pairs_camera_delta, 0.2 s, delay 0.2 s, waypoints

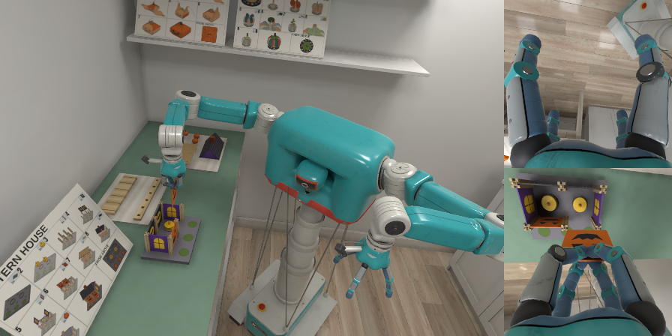R -270 60 1089, -13 73 67, 71 -41 57, 1, tips 0 -8 122, 7 0 122, 0 7 123, -6 0 123. L 286 281 816, -10 81 58, -76 -43 48, 126, tips 0 73 123, 73 0 123, 0 -73 123, -73 0 123. Base. Camera 934, 10 -81 -58

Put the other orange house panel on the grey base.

R: position x=+6 y=+35 z=+17 rotation rx=-0.1 ry=+2.3 rz=+2.2 grip=-1 thumb thumb_x=+0 thumb_y=+11 thumb_z=-7 index index_x=-18 index_y=+0 index_z=-12 middle middle_x=+0 middle_y=-19 middle_z=-13 ring ring_x=+20 ring_y=+0 ring_z=-14 | L: position x=-1 y=+0 z=+0 rotation rx=-0.1 ry=+0.0 rz=+0.0 | base forward=+0 left=+0 turn_left=+0.0
